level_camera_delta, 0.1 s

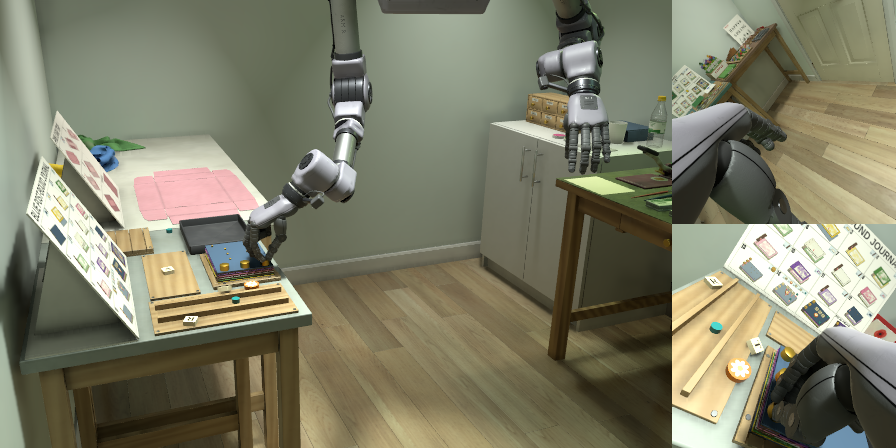R -156 546 1325, -8 100 -2, -97 -9 -22, 2, tips 13 40 122, 21 54 123, 5 60 124, -12 42 56, -28 40 52. L 500 329 1330, 0 100 0, 17 0 98, 96, tips 15 12 123, 26 -105 124, 5 -106 125, -16 -106 122, -40 -102 103. Base. Camera 595, 0 33 94, 100 0 0

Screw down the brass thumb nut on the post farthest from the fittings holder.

R501509504501513499498t511543469i498480489m500475485r500500500l500500500 L500500501500500500500 B500500500
